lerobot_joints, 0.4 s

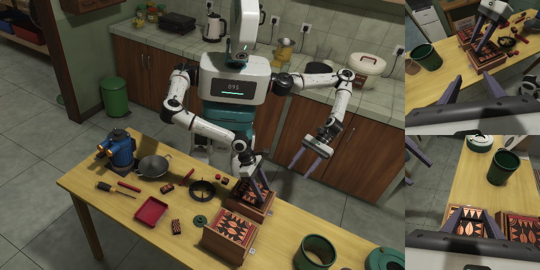R joints 91 5 -102 84 -100 45 21, 503 167 124, 25 51 -82, 90 -44 0, 59. L joints 70 107 -88 128 -63 32 -45, 392 319 160, 52 -52 -67, -71 -71 0, 66. Torso joints 354. Base. Camera 1266 -99 1056, -76 -1 -65, -8 99 7
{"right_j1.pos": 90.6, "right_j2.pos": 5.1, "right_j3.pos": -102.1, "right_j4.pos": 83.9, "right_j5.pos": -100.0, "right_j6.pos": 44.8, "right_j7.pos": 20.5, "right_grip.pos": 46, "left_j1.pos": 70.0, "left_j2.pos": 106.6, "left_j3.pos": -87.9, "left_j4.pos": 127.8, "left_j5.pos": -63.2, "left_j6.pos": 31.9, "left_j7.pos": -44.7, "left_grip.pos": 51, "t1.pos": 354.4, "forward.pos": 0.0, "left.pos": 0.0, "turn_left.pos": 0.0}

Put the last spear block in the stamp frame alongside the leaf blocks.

{"right_j1.pos": 89.2, "right_j2.pos": 5.0, "right_j3.pos": -104.0, "right_j4.pos": 83.5, "right_j5.pos": -101.5, "right_j6.pos": 42.7, "right_j7.pos": 21.0, "right_grip.pos": 38, "left_j1.pos": 69.9, "left_j2.pos": 106.6, "left_j3.pos": -88.2, "left_j4.pos": 127.8, "left_j5.pos": -63.2, "left_j6.pos": 31.6, "left_j7.pos": -44.9, "left_grip.pos": 51, "t1.pos": 356.3, "forward.pos": 0.0, "left.pos": 0.0, "turn_left.pos": 0.0}
